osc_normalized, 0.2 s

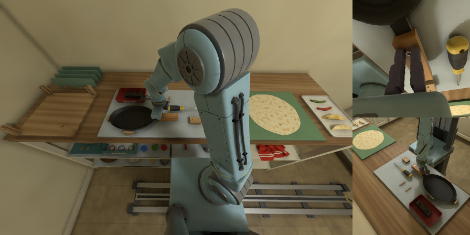R 383 271 70, 0 0 -100, 99 -17 0, 9. Camera 11 185 590, 55 1 -83, 1 -100 0

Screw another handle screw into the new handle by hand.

[0.000, 0.001, 0.000, 0.000, 0.000, 0.000, 0.38]
